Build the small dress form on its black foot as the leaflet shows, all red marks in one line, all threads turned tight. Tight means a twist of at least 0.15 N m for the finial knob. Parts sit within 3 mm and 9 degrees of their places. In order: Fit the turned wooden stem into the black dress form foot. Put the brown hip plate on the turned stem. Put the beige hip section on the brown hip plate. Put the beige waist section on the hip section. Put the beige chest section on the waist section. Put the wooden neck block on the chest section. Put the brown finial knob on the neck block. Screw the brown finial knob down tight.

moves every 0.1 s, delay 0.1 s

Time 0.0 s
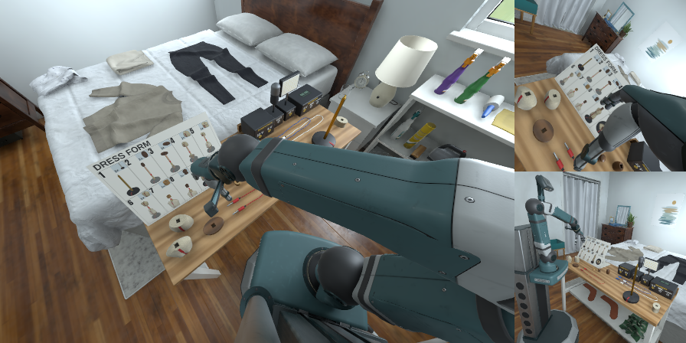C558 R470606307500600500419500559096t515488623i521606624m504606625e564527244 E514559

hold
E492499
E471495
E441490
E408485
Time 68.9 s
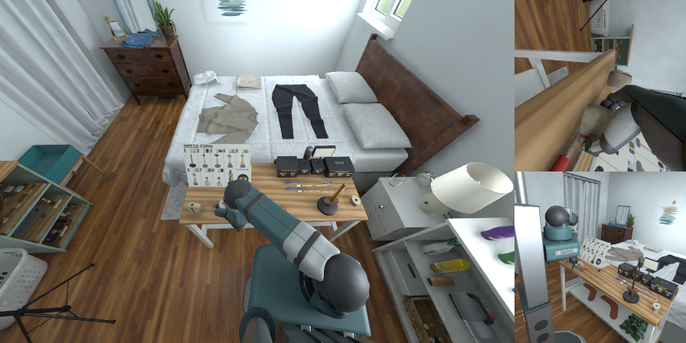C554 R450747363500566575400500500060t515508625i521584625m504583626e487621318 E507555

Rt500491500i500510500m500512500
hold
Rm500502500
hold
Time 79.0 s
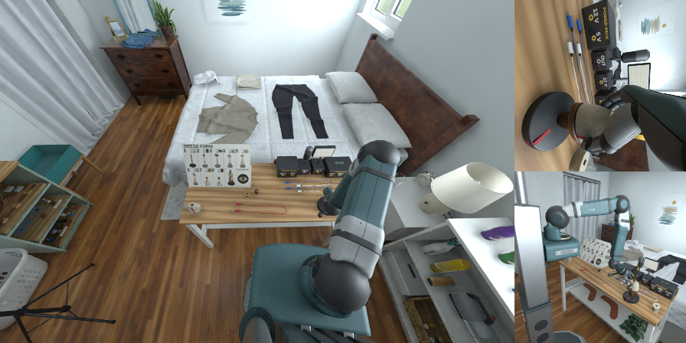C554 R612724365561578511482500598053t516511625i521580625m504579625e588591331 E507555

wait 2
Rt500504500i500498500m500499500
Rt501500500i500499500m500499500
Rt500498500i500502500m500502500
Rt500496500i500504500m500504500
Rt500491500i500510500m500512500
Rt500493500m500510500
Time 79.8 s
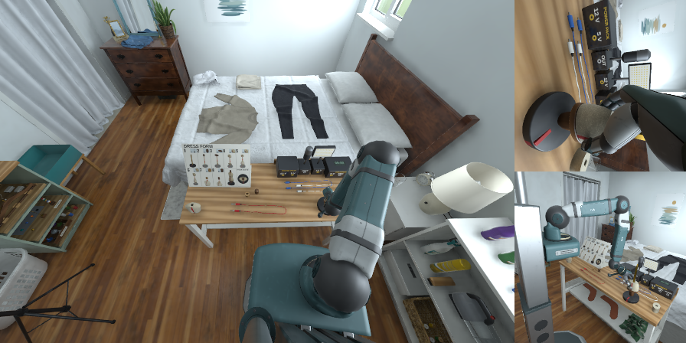C554 R612724365561579511482500598057t515509625i521582625m504581625e588592331 E507555

Rt500496500
hold
hold
hold
R497496499
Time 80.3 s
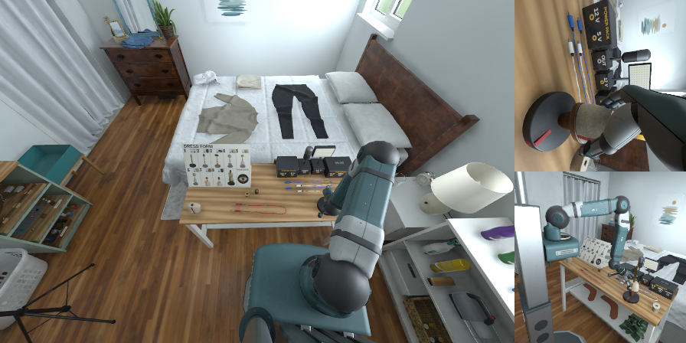C554 R612724365561579511482500598073t515503625i521591625m504590625e588592331 E507555

R492490498500499500500
R484480496500497500500
R476470493500496500500
R472470481500498502500
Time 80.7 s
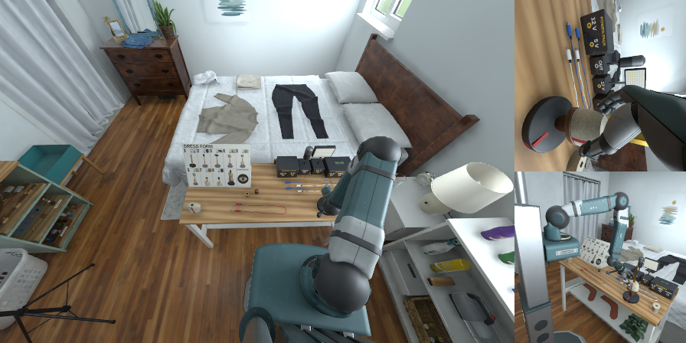C554 R607718364561579513479500598073t515503625i521591625m504590625e585587331 E507555

R472480461501503505500
R478492448503509509500
R488502444504516513500
R499508452505522516500
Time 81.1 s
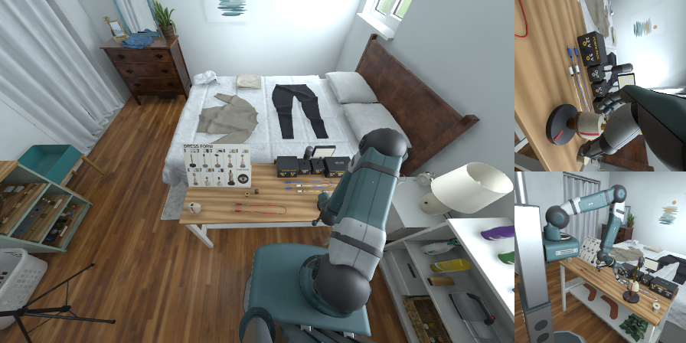C554 R595711344551585510491494599073t515503625i521591625m504591625e584580329 E507555

R509510466506525517500
R517510480507526517500
R523510491508526516500
R528510497508526516500
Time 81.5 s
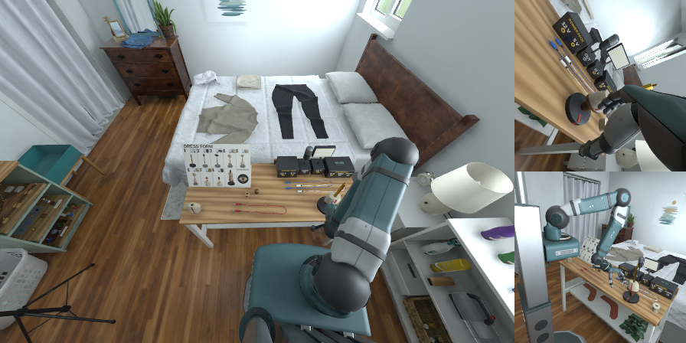C554 R600716334531595505530486594073t515503625i521591625m504591625e594584324 E507555

R531509501508525516500
R533508504509525516500
R536507507509526515500
R541507512510526515500
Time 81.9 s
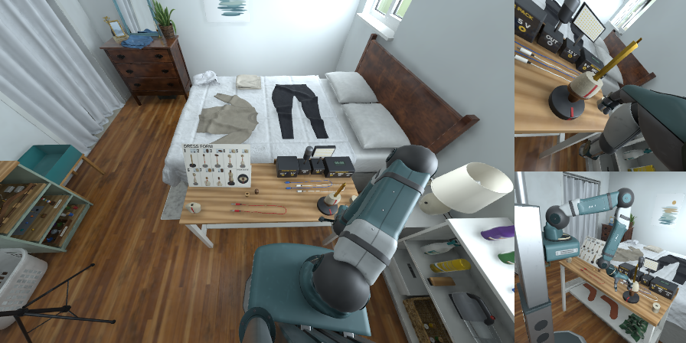C554 R613720336510599510566486574073t515503625i521591625m504591625e602584318 E507555

R547507517510525515500
R552508524510523513500
R556509530509520511500
R557509534507517509500
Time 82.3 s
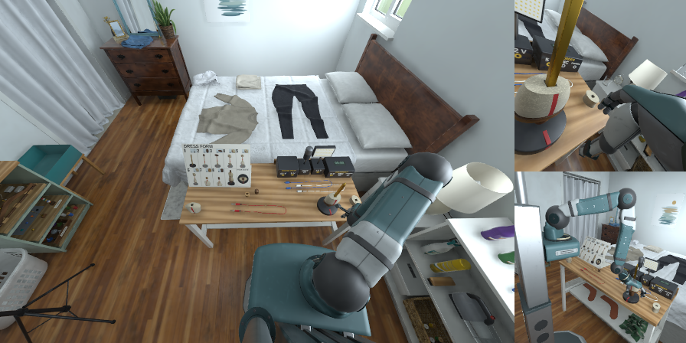C554 R631723345497598522587492548073t515503625i521591625m504591625e606586314 E507555

R556508536506513508500
R550508534505510506500
R543506529504507504500
R531504521503505502500
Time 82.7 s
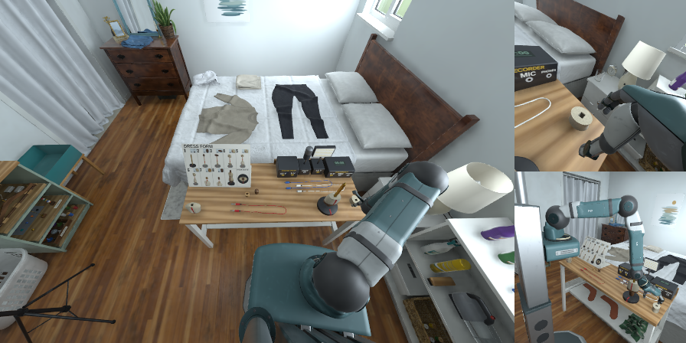C554 R653726360491595531595499531073t515503625i521591625m504591625e610593313 E507555

R517502512
R507501505
hold
R501501499500500500500
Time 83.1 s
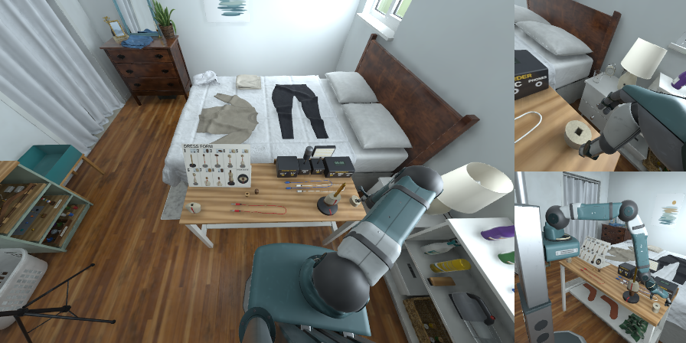C554 R660727365491594533596500528073t515503625i521591625m504591625e611598313 E507555

R500501499
hold
hold
R498510504t500502499i500496500m500497500
R497522508500499500500
